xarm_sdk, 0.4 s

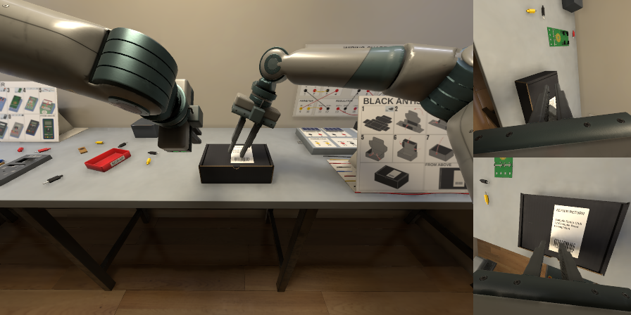R 592 0 106, 0 38 -93, 0 -93 -38, 30. L 547 113 178, 77 0 -64, 64 0 77, 13. Base. Head 0 32. Camera 144 0 363, 85 0 -53, 0 -100 0
right.set_servo_cartesian([592.1, -0.1, 106.2, -157.9, 0.0, 0.1])
right.set_gripper_position(198)
left.set_servo_cartesian([546.6, 112.5, 177.9, 130.0, 0.1, 90.1])
left.set_gripper_position(86)
base.move(0.0, 0.0, 0.0)
head.move(0.0, 31.9)

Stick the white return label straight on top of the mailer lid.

right.set_servo_cartesian([587.1, -56.8, 157.7, -157.9, 0.0, 0.1])
right.set_gripper_position(463)
left.set_servo_cartesian([545.7, 113.3, 177.9, 130.0, 0.1, 90.1])
left.set_gripper_position(468)
